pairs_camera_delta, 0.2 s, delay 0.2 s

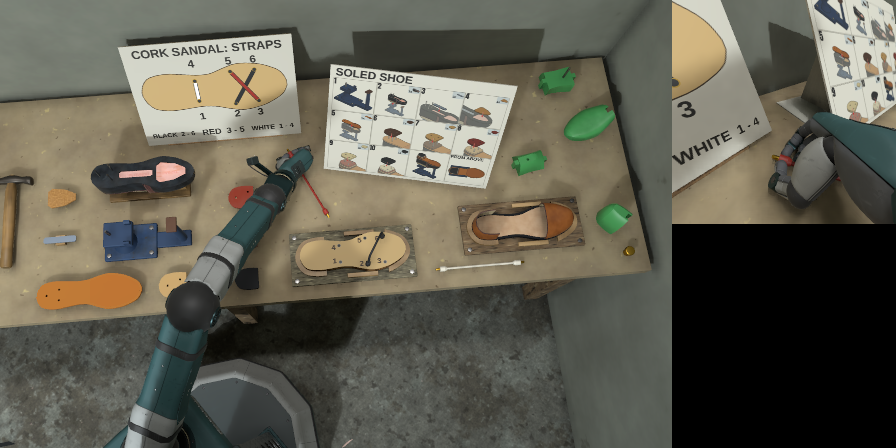R -120 -183 1600, -29 -31 91, 88 -46 13, 0, tips 18 35 106, 19 57 107, 7 44 70. Base. Camera 1482, 0 -28 -96

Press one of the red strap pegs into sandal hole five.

position x=+0 y=+0 z=+0 rotation rx=-0.1 ry=-0.1 rz=+0.0 grip=+1 thumb thumb_x=+2 thumb_y=+18 thumb_z=-10 index index_x=+4 index_y=-17 index_z=-11 middle middle_x=+0 middle_y=+0 middle_z=-4 | base forward=+0 left=+0 turn_left=+0.0
